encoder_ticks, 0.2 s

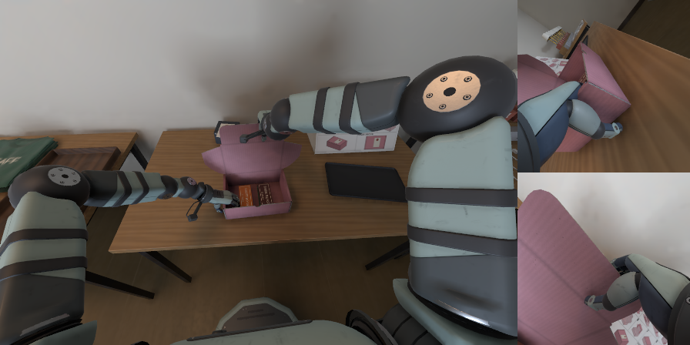R joints 135 9 41 95 38 16 -7, 640 -80 1069, 36 2 -93, 93 1 36, 45, tips 13 11 105, 17 68 105, 4 68 105, -10 69 102. L joints 103 24 32 90 -6 -21 -96, 497 70 816, 3 -9 -100, -10 99 -10, 44, tips 13 -11 104, 18 -68 105, 3 -68 105, -10 -69 102. Torso joints 725. Base. Camera 129 -9 1455, 65 -7 -76, -11 -99 0
3584,2155,2509,3128,2480,2235,1972,45,13,11,105,17,68,105,4,68,105,-10,69,102,3225,2323,2417,3066,1984,1805,952,44,13,-11,104,18,-68,105,3,-68,105,-10,-69,102,725,0,0,2048

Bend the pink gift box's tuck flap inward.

3556,2146,2494,3135,2464,2298,1979,45,13,10,105,17,68,105,4,68,105,-10,69,102,3215,2321,2415,3058,1985,1801,951,45,13,-12,104,18,-68,105,3,-68,105,-10,-69,102,724,0,0,2048
